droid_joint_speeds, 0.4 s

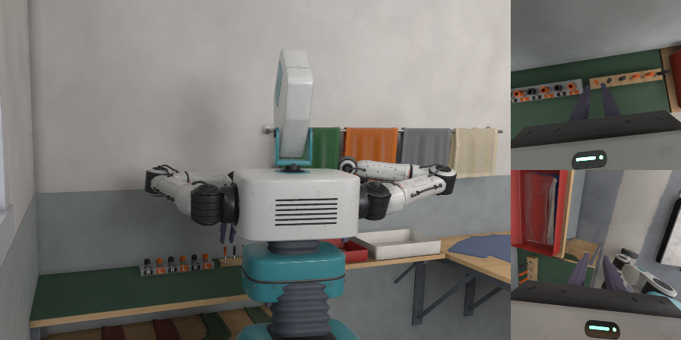R joints 113 72 -96 139 -82 93 -36, 327 -268 170, 14 -2 -99, -97 -22 -13, 34. L joints 95 27 -96 97 -108 81 -100, 554 105 111, 37 5 -93, 14 -99 0, 25. Torso joints 328. Base. Camera -1198 391 609, 97 -22 -13, -22 -98 2

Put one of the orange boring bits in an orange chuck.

[0.00, 0.00, 0.00, 0.00, 0.00, 0.00, 0.00, 0.73, -0.07, -0.04, -0.03, -0.13, -0.05, -0.08, -0.06, 0.81, 0.000, 0.000, 0.000, 0.000]
